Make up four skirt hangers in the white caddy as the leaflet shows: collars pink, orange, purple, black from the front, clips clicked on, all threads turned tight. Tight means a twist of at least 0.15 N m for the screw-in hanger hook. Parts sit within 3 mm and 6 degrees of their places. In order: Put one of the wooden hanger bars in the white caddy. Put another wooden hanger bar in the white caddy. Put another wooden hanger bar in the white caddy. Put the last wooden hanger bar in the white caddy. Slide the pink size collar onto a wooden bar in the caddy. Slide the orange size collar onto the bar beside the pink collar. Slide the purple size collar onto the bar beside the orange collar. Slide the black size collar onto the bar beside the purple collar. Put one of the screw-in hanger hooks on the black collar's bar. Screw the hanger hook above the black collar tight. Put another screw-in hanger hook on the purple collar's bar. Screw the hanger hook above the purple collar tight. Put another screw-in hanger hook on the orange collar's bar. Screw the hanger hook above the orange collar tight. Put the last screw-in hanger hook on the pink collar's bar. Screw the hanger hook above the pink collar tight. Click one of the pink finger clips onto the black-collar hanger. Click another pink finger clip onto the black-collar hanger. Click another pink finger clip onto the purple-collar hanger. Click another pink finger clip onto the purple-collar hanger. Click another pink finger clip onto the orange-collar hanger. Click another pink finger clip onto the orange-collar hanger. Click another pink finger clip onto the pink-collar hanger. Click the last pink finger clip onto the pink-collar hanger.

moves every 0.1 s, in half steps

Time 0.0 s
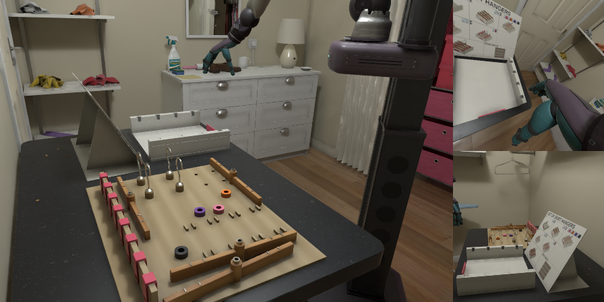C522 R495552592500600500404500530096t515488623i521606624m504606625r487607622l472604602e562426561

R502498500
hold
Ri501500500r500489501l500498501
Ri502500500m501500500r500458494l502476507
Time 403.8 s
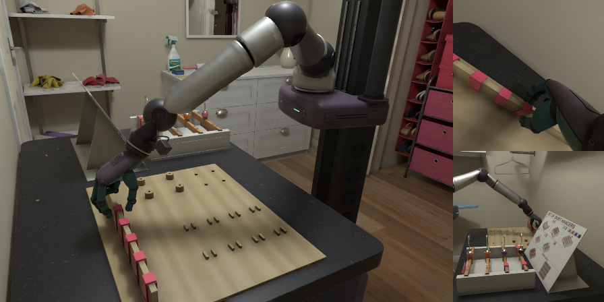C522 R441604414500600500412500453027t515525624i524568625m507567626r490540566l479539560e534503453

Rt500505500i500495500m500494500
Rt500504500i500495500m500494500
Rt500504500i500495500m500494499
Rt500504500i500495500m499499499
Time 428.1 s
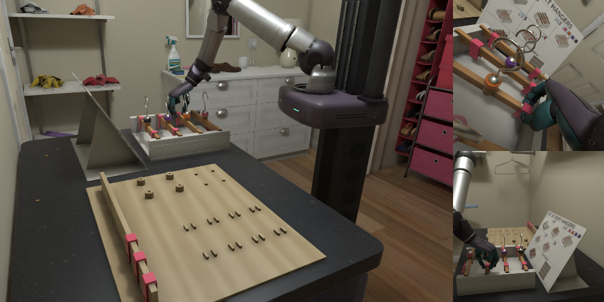C522 R453597594496600500410496456015t515531624i524561625m506561626r490543556l478542551e501487549

R502476498t500499500i500501500m500501500e501492490
R504440498t500497500i500503500m500503500e513468479
R503394488t500495500i500505500m500505500e528440462
R502366472t500491500i500510500m500510500r500498503l501498504e541418448
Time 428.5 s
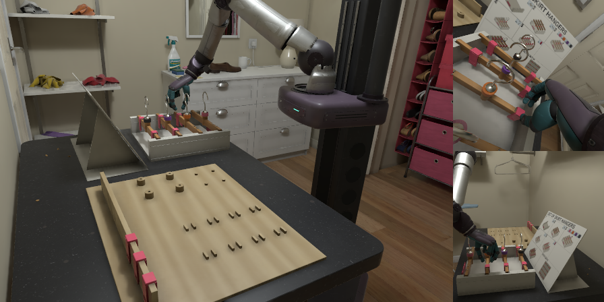C522 R453587593496600500410496456023t515526624i524565625m506565625r490543556l478542551e502483546

R503356446t500494500i500508500m500508500r500498506l500499503e552408429
R503364416t500497500r500499504l501498506e562406417
R504386386498498498500r500500502l500499503e569412406
R503410364t500501500r500500502l500500503e575420404
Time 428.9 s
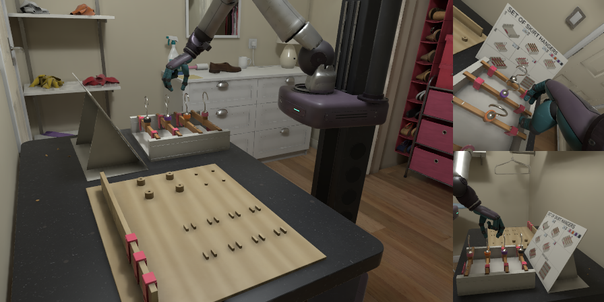C522 R453565578496600500410496456035t515522624i524571625m506572626r490541561l478540556e513467533

R504436348l500500502e577432406
R503456340r500500502e579442412
R503476336r500500502e578452420
R503488334500498498500r500500502l501500501e574462430
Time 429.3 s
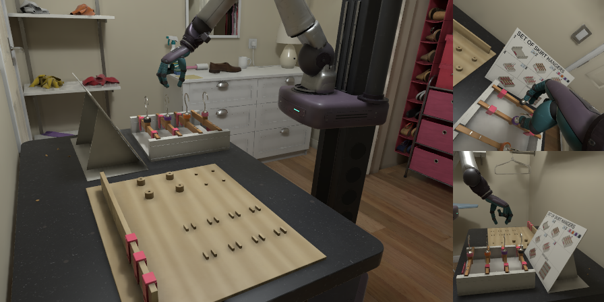C522 R454558551496600499410496456034t515522624i524571625m506572626r490541564l478540558e526456517

R503498332r500500502l501500501e567470438
R503504332e561476445
R503510334r500499501e551484449
R503516334500498500500r500499501e543490452
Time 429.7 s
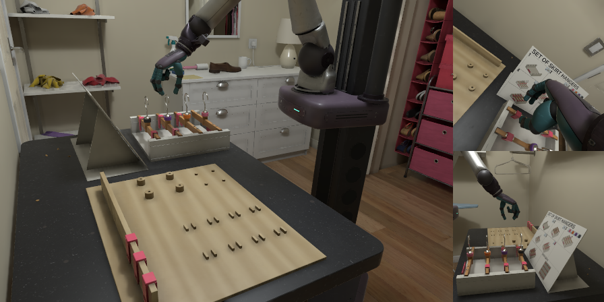C522 R454559523497600499411497455034t515523624i524571625m506572626r490540565l479540559e537452508

R503520334e533498452
R505522335500498498500e525504451
R503524336e519510445
R503526336e513516441
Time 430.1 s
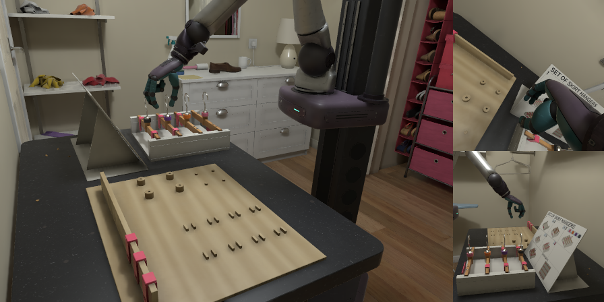C522 R454563495498600500411498454034t515523624i524571625m506572626r490540566l479540559e542452499

R503528336e509522435
R503530336500498500500e506530430
R503530338e506538422
R503532338e509546411
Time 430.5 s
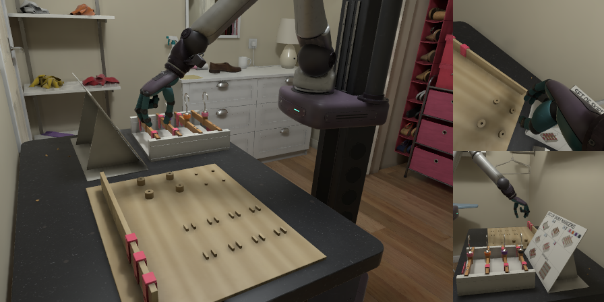C522 R455568467499600500411499453034t515523624i524571625m506572626r490540566l479540559e543456487

R503534338e515556403
R503534338e520568395
R503536338500498500500e526582390
R503536338e532592390
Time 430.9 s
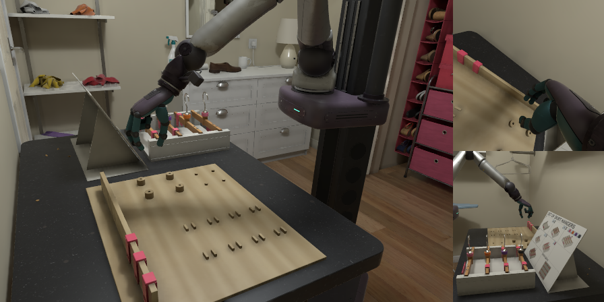C522 R455574439499600500412499453034t515523624i524571625m506572626r490540566l479540559e547467470

R503538338e532604396
R503538338498500500500e533614402
R501542340e527622412
R502544342498500500500e520630423
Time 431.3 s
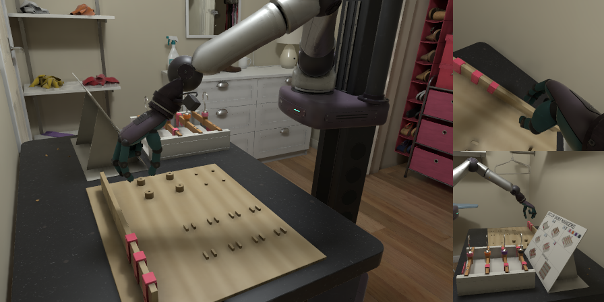C522 R455581411499600500412500453034t515523624i524571625m506572626r490540566l479540559e552485453

R502550352e509628439
R503554368e498624454
R505556400e490602470
R504554434498500500500e485582481
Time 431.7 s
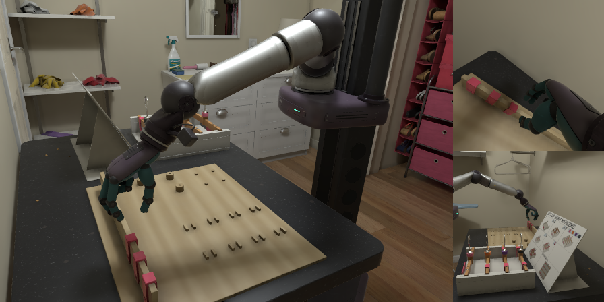C522 R456591389500600500412500452034t515523624i524571625m506572626r490540566l479540559e553506444

R502538468e489550491
hold
hold
hold
hold
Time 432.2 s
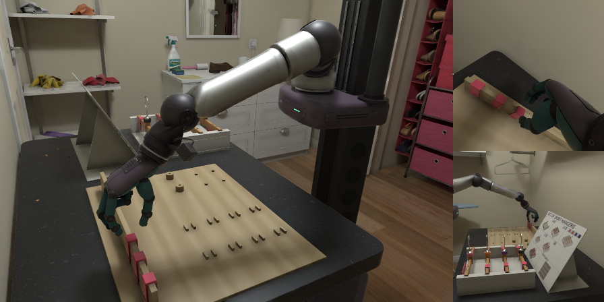C522 R456595387500600500412500452034t515523624i524571625m506572626r490540566l479540559e552512443

hold
hold
R500496504
R500496506
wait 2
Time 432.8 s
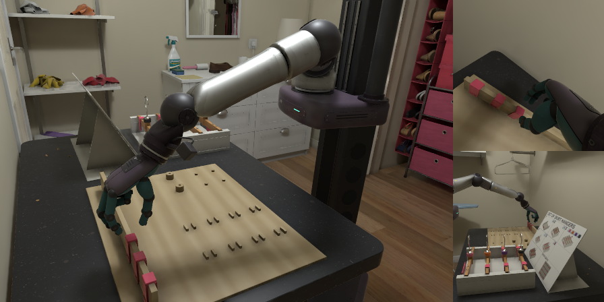C522 R456594387500600500412499452034t515523624i524571625m506572626r490540566l479540559e552511443

hold
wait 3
R500518502
R500538502
R500552502
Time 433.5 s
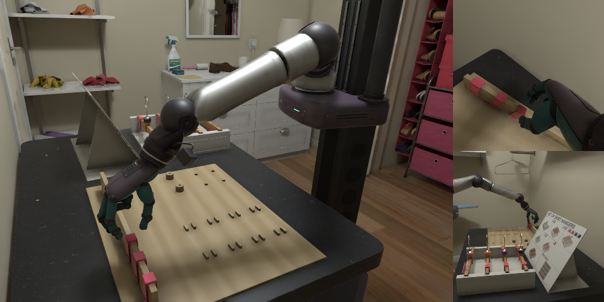C522 R456598387500600500412500452034t515523624i524571625m506572626r490540566l479540559e551513443

R500548502500500500500
R500532502
hold
hold
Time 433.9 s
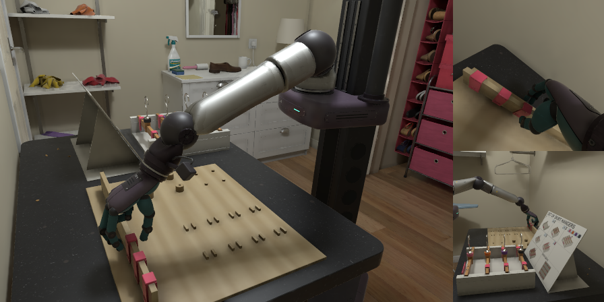C522 R456604387500600500412500452034t515523624i524571625m506572626r490540566l479540559e550517443

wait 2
Rt500504500i500495500m500494500
hold
Rt500504500i500495500m500494500
Rt500504500i500495500m500494500
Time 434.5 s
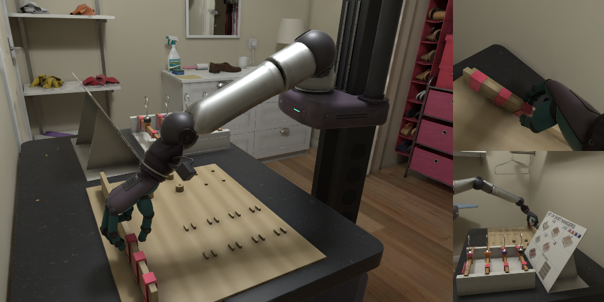C522 R456604387500600500412500452025t515526624i524567625m506566626r490540566l479540559e550517443

Rt500504500i500495500m500494500
Rt500504500i500495500m500494500
Rt500504500i500495500m500499499
Rt500499500i500495500
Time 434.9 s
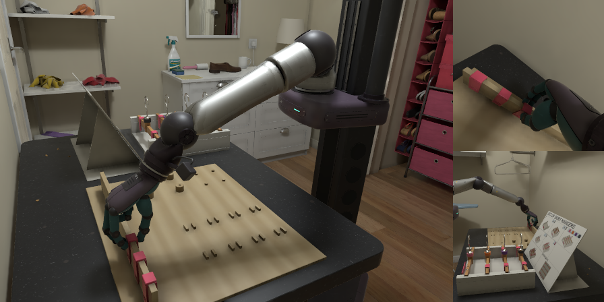C522 R456604387500600500412500452017t515529625i524562626m506561626r490540566l479540559e550517443

Rt500504499i500498499m500496498
Rt501511497i499495498m500492498r500501498l500500498
Rt502517495i498493497m499490497r500500497
Rt502517494i498492497l501500497
Rt501517495i499491497m499490496r500500497
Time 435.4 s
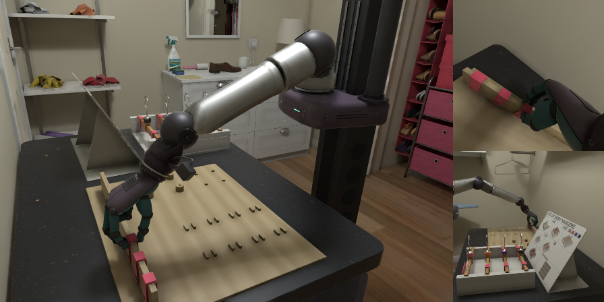C522 R456604387500600500412500452015t515531624i523561625m506560626r490540563l479540557e550517443

Ri499491497r500500497l501501498
Rl500500498
Rr500500497l500500498
hold
Rr500501497l500501498
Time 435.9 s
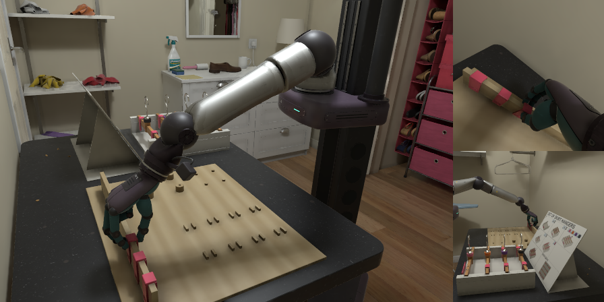C522 R456604387500600500412500452014t515531624i524560625m506560626r490540559l479540554e550517443

R502496504
R502484504
R502466502r500501498l500501498
R502440502
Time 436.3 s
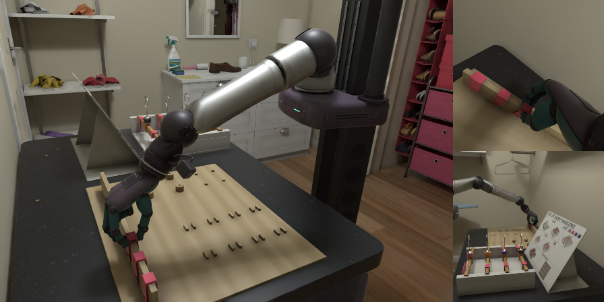C522 R456602387500600500412500452014t515531624i524560625m506560626r490541557l478541552e550516443

R502418504e514462503
R502386508r500502499e516446505
R503362516e523430511
R506348532e525412519
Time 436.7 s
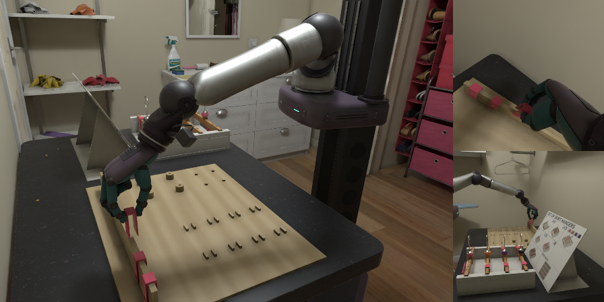C522 R456585388500600500412499452014t515531624i524560625m506560626r490543556l478542551e553506444

R507350554e529402526
R510366584
R516386609
R517414635502502500500
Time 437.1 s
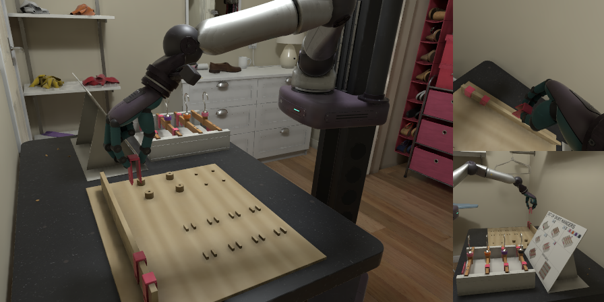C522 R457562399499600499412499453014t515531624i524560625m506560626r490543556l478542551e559488450

R520438649e529398561
R520462657e522406567
R521478661e512412573
R521492663e502416580
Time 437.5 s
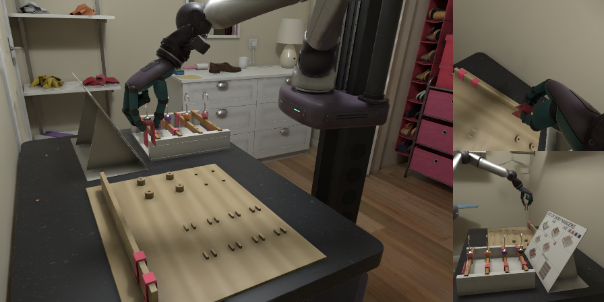C522 R460554425499600500412499453014t515531624i524560625m506560626r490543556l478542551e563470461

R523502665502500500500
R523510665
R523514663
R521518663502502500500e475444593
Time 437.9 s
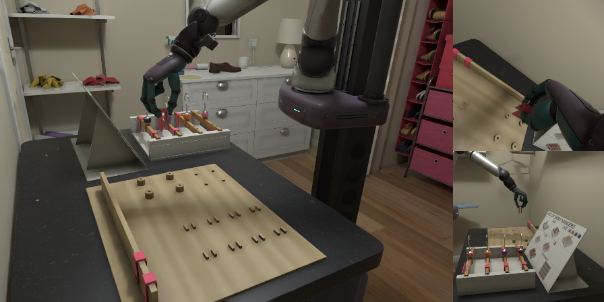C522 R463555452499600500412499453014t515531624i524560625m506560626r490543556l478542551e561457478

R521522663e475454589
R521526661
R523528661502500500500
R521528661
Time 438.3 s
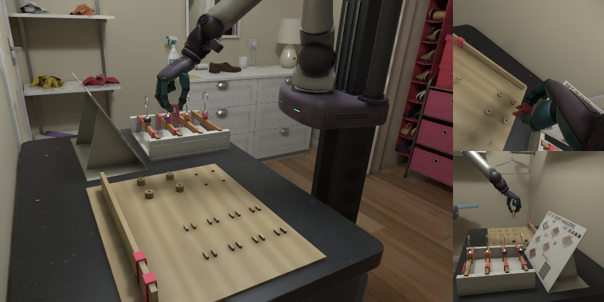C522 R466559479499600501411500454014t515531624i524560625m506560626r490543556l478542551e556449493

R521530661e465488554
R521532661502500500500e458498538
R521534661e449506527
R521536659e437514525
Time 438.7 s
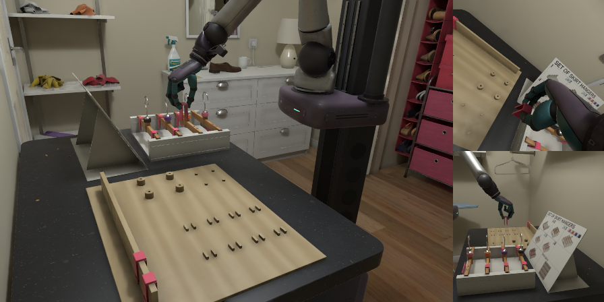C522 R469565506499600502411500454014t515531624i524560625m506560626r490543556l478542551e549448502

R521538659e425522524
R521540659502500500500m500491496e411530529
R520542655e402538535
R520546645e398546544
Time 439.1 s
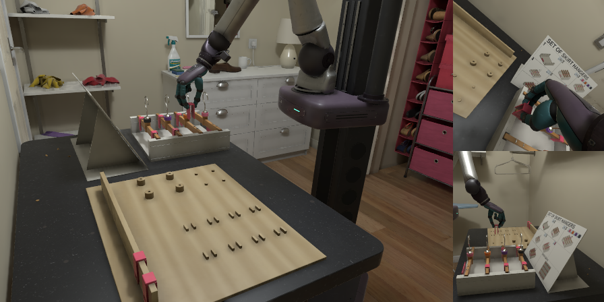C522 R472571533499600502411500454014t515531624i524560625m506560626r490543556l478542551e535453506

R519552627500502500500e400552549
R515554591e416550543
R509552556
R505538524
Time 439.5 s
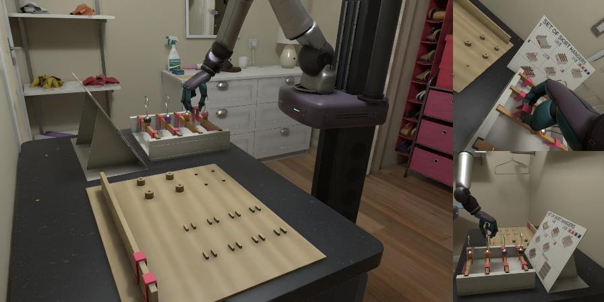C522 R474580550499600502411500455014t515531624i524560625m507560626r490543556l478542551e520461513

hold
hold
hold
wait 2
R502500500
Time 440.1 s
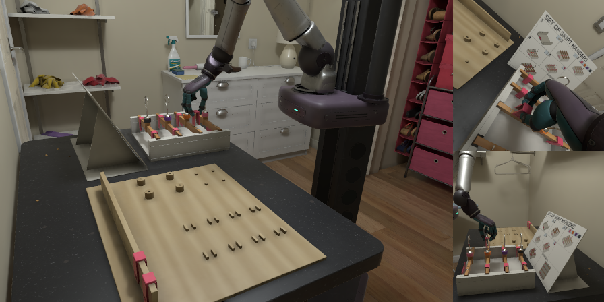C522 R474583551499600502411500455014t515531624i524560625m507560626r490543556l478542551e517463514

hold
hold
R502500500
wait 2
R502506500500500502500
R502512500
R502518500
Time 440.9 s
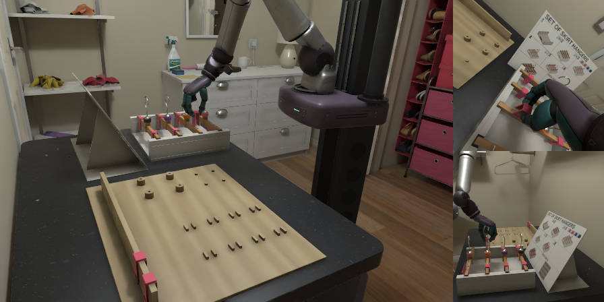C522 R474584551499600502411500455014t515531624i524560625m507560626r490543556l478542551e517464514

R500520500
R500524502
R500528502500500502500
R502538502t502517494m499492497
